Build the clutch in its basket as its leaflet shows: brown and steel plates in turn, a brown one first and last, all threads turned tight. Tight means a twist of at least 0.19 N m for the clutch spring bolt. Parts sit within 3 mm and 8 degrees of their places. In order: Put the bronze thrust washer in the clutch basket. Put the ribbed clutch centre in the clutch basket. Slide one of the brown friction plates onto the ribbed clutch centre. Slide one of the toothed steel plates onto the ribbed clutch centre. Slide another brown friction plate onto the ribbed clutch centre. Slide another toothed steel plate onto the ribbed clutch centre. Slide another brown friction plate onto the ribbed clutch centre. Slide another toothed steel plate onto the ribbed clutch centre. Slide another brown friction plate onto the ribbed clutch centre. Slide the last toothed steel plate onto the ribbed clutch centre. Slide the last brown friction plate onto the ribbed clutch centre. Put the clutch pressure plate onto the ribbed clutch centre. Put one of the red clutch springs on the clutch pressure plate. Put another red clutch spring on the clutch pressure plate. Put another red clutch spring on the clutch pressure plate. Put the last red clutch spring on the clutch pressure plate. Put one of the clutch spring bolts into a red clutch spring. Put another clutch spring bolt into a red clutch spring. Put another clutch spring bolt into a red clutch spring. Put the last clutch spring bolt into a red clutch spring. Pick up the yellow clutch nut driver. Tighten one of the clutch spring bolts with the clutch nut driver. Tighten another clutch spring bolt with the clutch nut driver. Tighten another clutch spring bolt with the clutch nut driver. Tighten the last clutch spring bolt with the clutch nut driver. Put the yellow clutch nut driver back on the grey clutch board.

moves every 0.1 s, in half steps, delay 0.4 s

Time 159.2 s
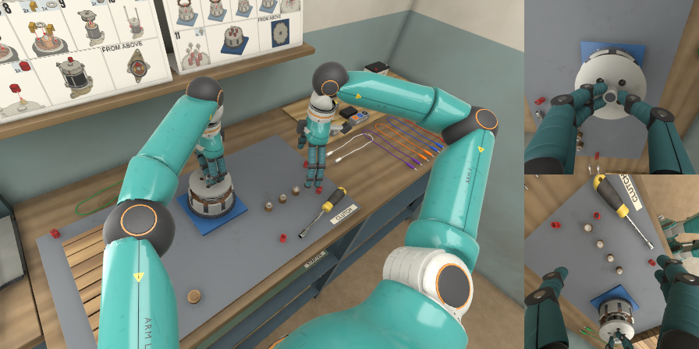C546 R538627385500600500512500401126t500428645i512571647m488571646e610579367 L477637378499600499437500577013t500516645i512486646m488486647e463590305

L500506500
hold
L500498500
hold
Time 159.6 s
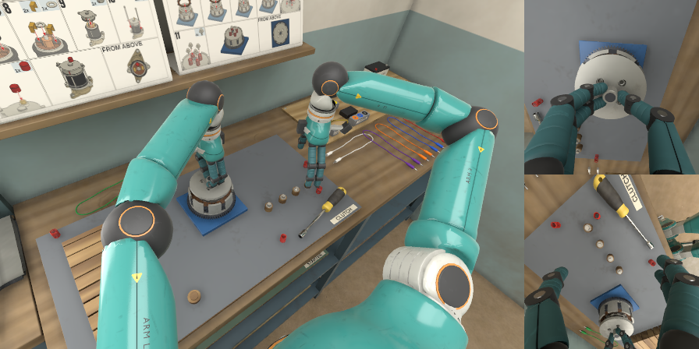C546 R538627385500600500512500401126t500428645i512571647m488571646e610579367 L477639378499600499437500577013t500516645i512486646m488486647e461592305

hold
hold
hold
L500500500
Lt500491497i500507498m500506498
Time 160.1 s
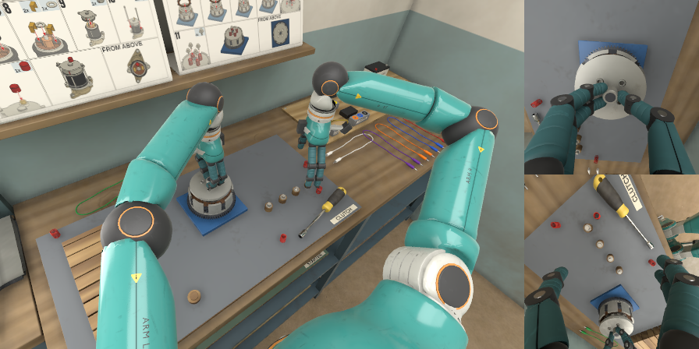C546 R538627385500600500512500401126t500428645i512571647m488571646e610579367 L477640378500600499437500577013t500516645i512486646m488486646e461592305

Lt500497499i500503499m500502499
Lt500501500i500499500m500499500
Lt500502500i500498500m500498500
Lt500503500i500497500m500496500
Lt500503499i500495500m500495500
Lt500508499i500490500m500490500
Lt500507500i500489500m500489501
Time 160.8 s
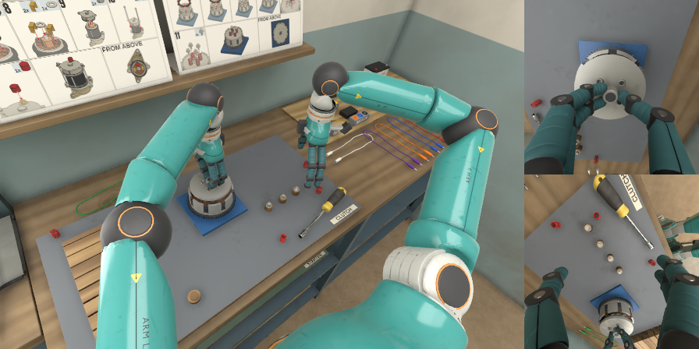C546 R538627385500600500512500401126t500428645i512571647m488571646e610579367 L477640378500600499437500577014t500517646i512486647m488485646e461592305

Li500490500m500491500
Li500495500m500493500
Li500500501m500497500
L500494500i500502500m500502500
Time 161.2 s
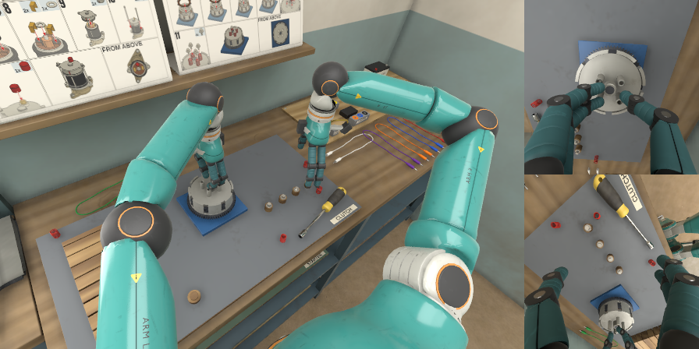C546 R538627385500600500512500401126t500428645i512571647m488571646e610579367 L477640378500600499437500577024t500522645i512481646m488481646e461592305

L500484500
L500468500
L500458500i500501500
L500462500
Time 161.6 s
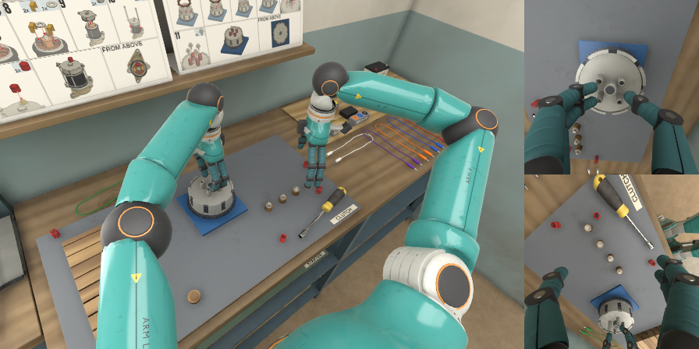C546 R538627385500600500512500401126t500428645i512571647m488571646e610579367 L477640378500600499437500577037t500526646i512473647m488471646e461592305

L500472500
L500486500
hold
hold
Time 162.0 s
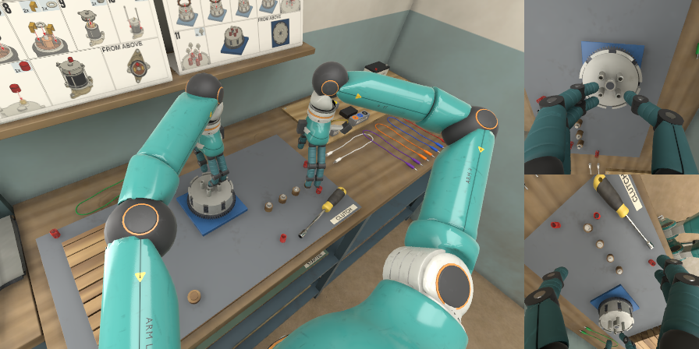C546 R538627385500600500512500401126t500428645i512571647m488571646e610579367 L477634378500600499437500577035t500526646i512474646m488474646e464589305

L473506492500508500500t500498500i500502500m500502500
L444514483502516501500t500495499i500503500
L419520474501522503500t500498500i500502500m500502500
L410522470501526503500t500495498i500504499m500503499
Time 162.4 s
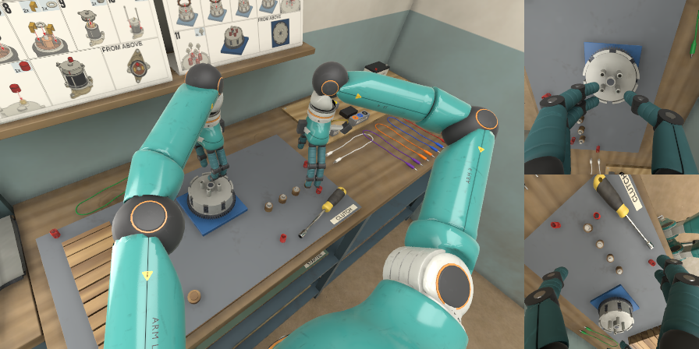C546 R538627385500600500512500401126t500428645i512571647m488571646e610579367 L477630378499600499437500577035t500526646i512475647m488474646e466587305

L407522469501528503500t500501500i500500501m500501500
L407524469501530503500i500499500
L405524468501530503500
L407522469501528503500
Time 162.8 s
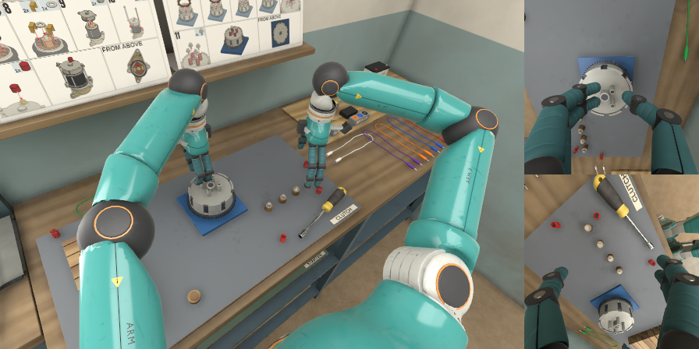C546 R538627385500600500512500401126t500428645i512571647m488571646e610579367 L467633374498600500445499584029t500523645i512477647m488476646e454588302

L407522469501528503500
L407524469501528503500
L407524469503528503500
L407524469503528503500
